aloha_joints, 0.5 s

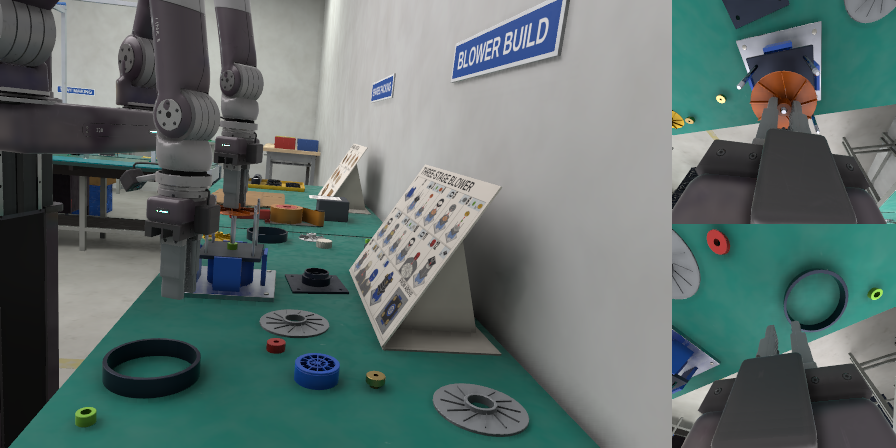R joints 12 42 23 106 -2 9 -9, 394 -264 100, -1 -1 -100, -3 -100 1, 22. L joints -26 19 35 111 0 15 21, 335 56 170, 0 0 -100, -7 -100 0, 20. Torso joints 808. Base. Camera 714 -868 326, -18 97 -18, 97 20 9
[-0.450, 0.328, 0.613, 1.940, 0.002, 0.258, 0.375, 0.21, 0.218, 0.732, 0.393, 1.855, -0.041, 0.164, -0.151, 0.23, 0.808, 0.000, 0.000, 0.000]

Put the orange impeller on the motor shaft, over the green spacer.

[-0.447, 0.498, 0.689, 1.836, 0.011, 0.114, 0.363, 0.00, 0.217, 0.731, 0.393, 1.857, -0.012, 0.162, -0.180, 0.23, 0.808, 0.000, 0.000, 0.000]
